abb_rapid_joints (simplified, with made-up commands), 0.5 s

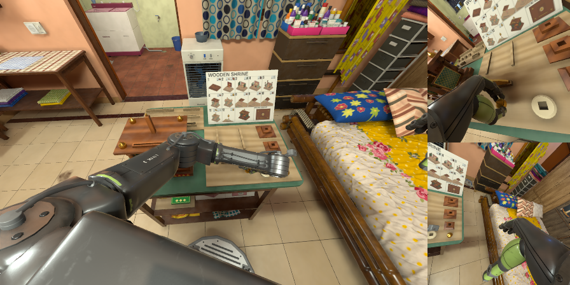R joints 104 73 -68 124 -101 101 -119, 410 -322 1182, 0 0 -100, 96 -26 -1, 96, tips 15 -12 123, 21 106 124, 4 106 125, -13 107 122, -28 104 102. L joints 62 -1 -92 78 33 -106 127, 467 -24 823, 1 0 -100, -67 -74 0, 16, tips 15 -31 124, 25 -61 125, 5 -63 126, -10 -40 59, -21 -40 54. Torso joints 452. Base. Head 18 50. Camera 96 20 1416, 61 20 -77, 31 -95 0
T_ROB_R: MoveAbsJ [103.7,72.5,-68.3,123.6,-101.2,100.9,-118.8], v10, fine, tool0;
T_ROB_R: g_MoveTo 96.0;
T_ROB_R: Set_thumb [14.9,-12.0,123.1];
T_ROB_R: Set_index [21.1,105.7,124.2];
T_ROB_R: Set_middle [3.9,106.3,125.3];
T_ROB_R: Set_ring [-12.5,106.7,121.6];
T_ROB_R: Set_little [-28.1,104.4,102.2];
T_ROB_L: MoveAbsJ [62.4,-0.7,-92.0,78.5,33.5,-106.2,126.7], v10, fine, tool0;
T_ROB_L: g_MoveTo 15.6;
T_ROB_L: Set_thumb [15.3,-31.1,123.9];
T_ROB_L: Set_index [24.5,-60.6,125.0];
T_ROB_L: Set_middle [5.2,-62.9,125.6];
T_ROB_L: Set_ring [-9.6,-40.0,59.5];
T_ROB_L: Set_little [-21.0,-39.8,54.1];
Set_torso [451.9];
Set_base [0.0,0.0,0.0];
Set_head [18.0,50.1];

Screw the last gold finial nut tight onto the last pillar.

T_ROB_R: MoveAbsJ [103.6,72.7,-68.3,123.7,-101.2,100.8,-118.8], v10, fine, tool0;
T_ROB_L: MoveAbsJ [74.1,11.0,-96.2,95.2,50.8,-112.7,141.4], v200, fine, tool0;
T_ROB_L: g_MoveTo 0.8;
T_ROB_L: Set_thumb [16.1,-47.5,119.1];
T_ROB_L: Set_index [22.3,-53.4,123.1];
T_ROB_L: Set_middle [5.3,-51.8,120.7];
T_ROB_L: Set_ring [-10.5,-41.7,55.9];
T_ROB_L: Set_little [-21.4,-41.7,51.2];
Set_torso [452.7];
Set_base [0.0,-0.1,0.0];
